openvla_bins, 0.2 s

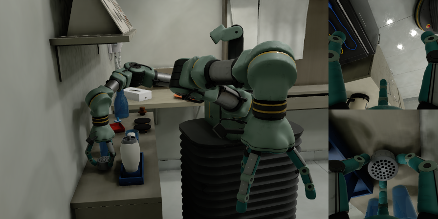R -229 196 1201, 4 96 28, -69 -17 70, 58, tips 0 -37 146, 31 19 146, -32 18 146. L 198 154 616, 4 96 27, -24 -26 94, 142, tips 0 82 147, 71 -41 147, -71 -41 147. Base. Camera 545, -4 -96 -27

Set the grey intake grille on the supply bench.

128 119 125 128 128 128 125 128 125 129 131 130 128 125 129 128 128 128 128 128 128 128 255 128 128 128 128 128 128 128 128 128 128 128 128
